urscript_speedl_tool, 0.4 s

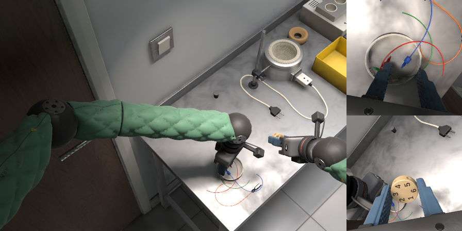R 254 1004 534, -40 70 59, 91 35 21, 39. L 106 1148 518, -8 99 -12, -58 -14 -80, 41. Camera 1190, -5 85 53, 100 6 0

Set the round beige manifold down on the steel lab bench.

speedl(in_tool([0.000, 0.000, 0.000, 0.00, 0.00, 0.00]), a=5) # right
rq_move(187) # right
speedl(in_tool([-0.018, 0.008, -0.128, -0.25, 0.01, 0.00]), a=5) # left
rq_move(115) # left
